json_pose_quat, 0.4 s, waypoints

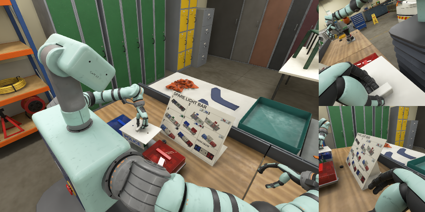R 440 -452 214, -45 54 -71, 76 64 0, 49, tips 12 8 105, 18 70 106, 3 70 105. L 328 150 179, -37 -2 -93, -5 100 0, 11, tips 13 -27 105, 18 -51 104, 4 -50 103. Base. Camera -92 -409 806, 59 57 -57, 69 -72 -1
{"right": {"position": [0.440, -0.452, 0.214], "rotation": [0.346, -0.390, -0.838, -0.160], "gripper": 0.049, "thumb": [0.012, 0.008, 0.105], "index": [0.018, 0.070, 0.106], "middle": [0.003, 0.070, 0.105]}, "left": {"position": [0.328, 0.150, 0.179], "rotation": [0.190, 0.026, -0.981, 0.005], "gripper": 0.011, "thumb": [0.013, -0.027, 0.105], "index": [0.018, -0.051, 0.104], "middle": [0.004, -0.050, 0.103]}, "base": [0.000, 0.000, 0.000]}

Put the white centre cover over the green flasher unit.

{"right": {"position": [0.440, -0.452, 0.215], "rotation": [0.345, -0.390, -0.839, -0.159]}, "left": {"position": [0.326, 0.148, 0.172], "rotation": [0.192, 0.004, -0.981, 0.000], "gripper": 0.000, "thumb": [0.013, -0.043, 0.100], "index": [0.017, -0.043, 0.101], "middle": [0.004, -0.043, 0.099]}}
